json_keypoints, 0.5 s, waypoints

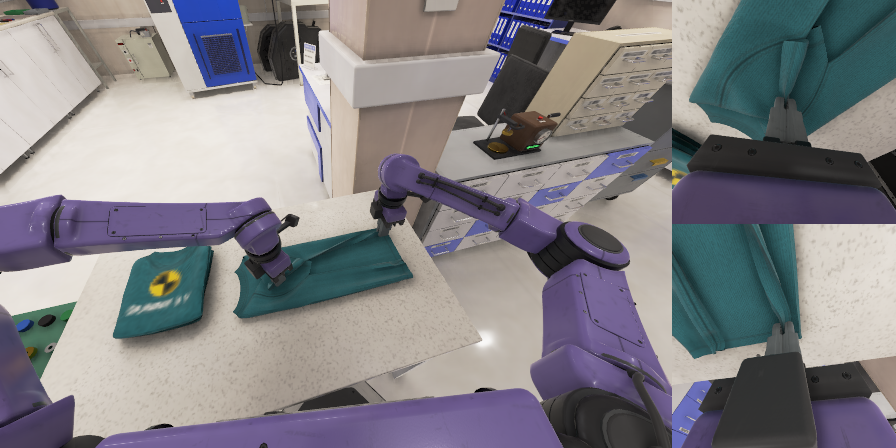R 521 -179 24, 0 0 -100, 98 18 1, 4. L 391 113 32, 0 0 -100, -74 -68 0, 4. Base. Head -5 50. Camera 127 -7 539, 64 -6 -77, -9 -100 0
{"right": {"points": [520.7, -179.4, 144.5, 509.3, -181.2, 24.4, 533.3, -176.8, 24.5]}, "left": {"points": [391.1, 113.8, 152.4, 382.4, 105.4, 32.5, 400.0, 121.6, 32.4]}, "base": [0.0, 0.0, 0.000], "head": [-0.088, 0.872]}

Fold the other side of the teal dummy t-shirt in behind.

{"right": {"points": [510.0, -179.7, 144.0, 488.9, -183.9, 24.1, 530.6, -176.1, 24.0]}, "left": {"points": [382.9, 104.3, 153.0, 366.7, 90.9, 33.0, 397.5, 119.3, 33.0]}, "base": [0.2, 0.0, 0.000], "head": [-0.090, 0.872]}
